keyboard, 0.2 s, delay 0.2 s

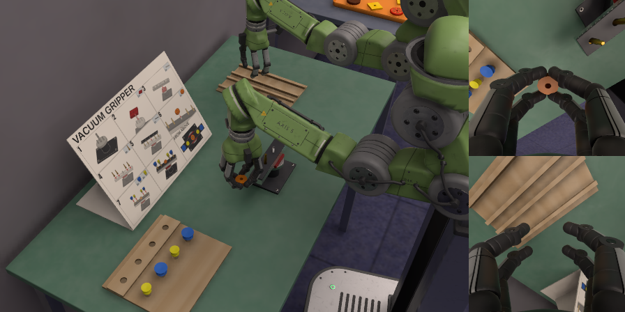R 67 1000 1390, 0 100 0, 38 0 -92, 43, tips 18 -30 146, 18 29 146, -18 30 146, -18 -29 146. L 19 979 892, 0 100 -1, 94 1 34, 1, tips 19 9 146, 18 -8 146, -18 -8 146, -18 9 146. Base. Camera 1130, 0 71 70, 100 0 0

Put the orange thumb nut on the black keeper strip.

R> x1 L> d21 r3 w34 q8 x1 middle 0 1 0 ring 0 -1 0
